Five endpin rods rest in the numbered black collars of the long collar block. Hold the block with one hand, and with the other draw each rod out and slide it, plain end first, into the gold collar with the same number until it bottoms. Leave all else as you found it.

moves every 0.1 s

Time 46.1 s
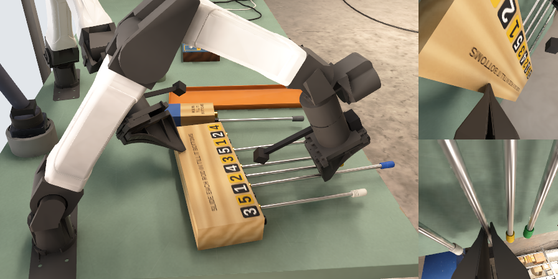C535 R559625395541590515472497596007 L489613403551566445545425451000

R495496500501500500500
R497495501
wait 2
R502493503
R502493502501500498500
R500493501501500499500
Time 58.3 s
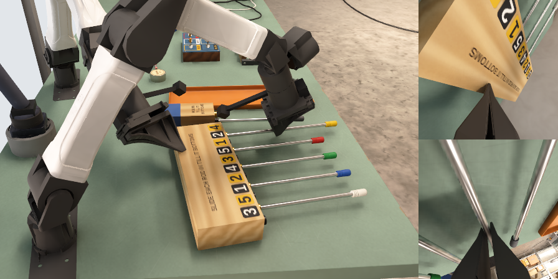C535 R539626435535589529474480594007 L489613403551566445545425451000

R454498491500499502500
R455498490
R462498492
R473498494500499502500
R487496498501499500500
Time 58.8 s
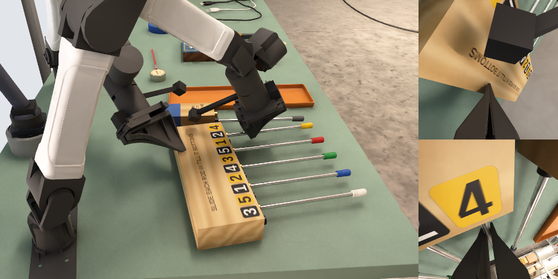C535 R526626432536589529474480594008 L489613403551566445545425451000

R494495500501500500500
R494494500
hold
hold
R494493500500500501514
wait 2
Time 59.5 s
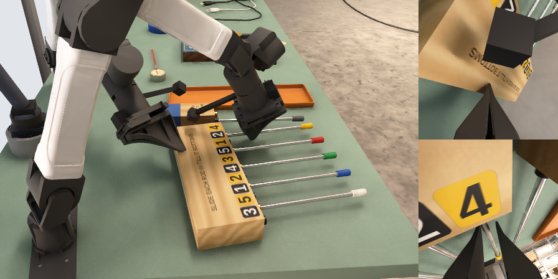C535 R526625432537588530474479594021 L489613404552566445545425451000

hold
R499489498500500500500 L480549523514501514500
R505477493501500499500 L494516508505500505500
R507464490 L497491504501500501500
R505454485 L491473509500501501500
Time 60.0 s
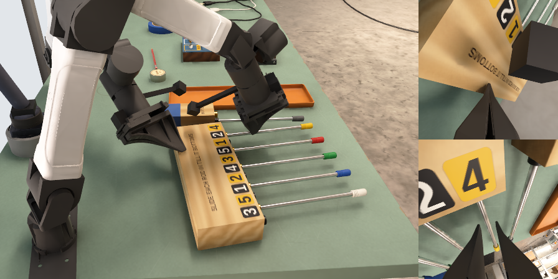C535 R527621430537588530474479594021 L489612403552565445544424452000

R497452483500500500540 L486458517500500501540
R488457483500500500540 L483448519499500500540
R487469487500500500540 L485456514498500499540
R492483494 L490478507499500499540
L496495502500500500533
